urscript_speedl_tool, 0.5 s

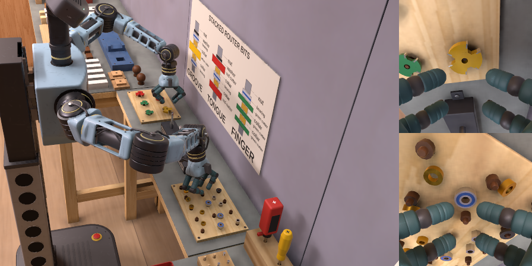R 96 1022 1132, 19 97 -17, 66 0 75, 19, tips 19 -17 109, 19 18 109, -19 18 109, -19 -18 109. L -49 982 1636, 3 98 -17, 98 0 19, 34, tips 19 26 110, 19 -25 109, -19 -25 109, -19 25 109. Base. Camera 1044, 5 57 82, 100 -9 0

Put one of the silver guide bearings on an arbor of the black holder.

speedl(in_tool([0.002, -0.001, 0.007, 0.00, 0.00, 0.00]), a=5) # right
rq_move(233) # right
set_thumb([0.000, 0.010, 0.000]) # right
set_index([0.000, -0.009, -0.001]) # right
set_middle([0.000, -0.009, -0.001]) # right
set_ring([0.000, 0.009, -0.001]) # right
speedl(in_tool([0.000, 0.000, 0.000, 0.00, 0.00, 0.00]), a=5) # left
rq_move(177) # left
set_thumb([0.000, 0.000, 0.000]) # left
set_index([0.000, 0.000, 0.000]) # left
set_middle([0.000, 0.000, 0.000]) # left
set_ring([0.000, 0.000, 0.000]) # left
set_base([0.000, 0.000, 0.000])
